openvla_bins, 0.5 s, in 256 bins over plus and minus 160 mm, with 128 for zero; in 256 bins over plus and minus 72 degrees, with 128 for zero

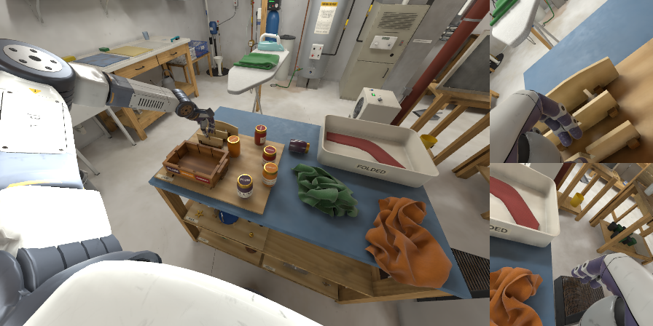R 518 84 329, 0 68 74, 76 -48 44, 96, tips 15 -12 123, 21 106 124, 4 106 125, -13 107 122, -28 104 102. L -171 -143 771, 0 68 74, -35 69 -63, 20, tips 15 -29 125, 23 -64 125, 6 -64 125, -10 -40 66, -22 -39 59. Camera 558, 0 -68 -74

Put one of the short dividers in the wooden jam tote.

128 128 128 128 128 128 255 128 128 128 128 128 128 128 128 128 128 128 128 128 128 128 128 149 154 128 128 128 54 128 128 128 128 128 128 128 128 128 128 128 128 128 128 128
